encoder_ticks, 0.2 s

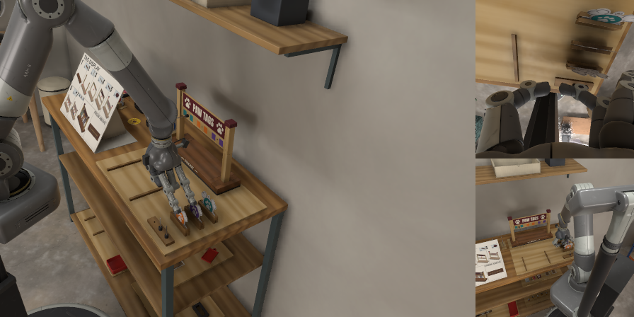R joints 31 21 -4 126 -7 37 62, 410 -240 126, 1 0 -100, -32 -95 0, 14, tips 0 -20 158, 30 122 160, 0 18 160, -30 122 159. Torso joints 829. Base. Camera -377 -841 937, 75 33 -57, 47 -88 10
2406,2286,2008,3485,1974,2474,2752,14,0,-20,158,30,122,160,0,18,160,-30,122,159,829,0,0,2048

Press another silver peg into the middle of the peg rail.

2414,2294,1949,3513,2024,2444,2871,15,0,-20,157,30,125,156,0,17,159,-30,126,156,829,0,0,2048
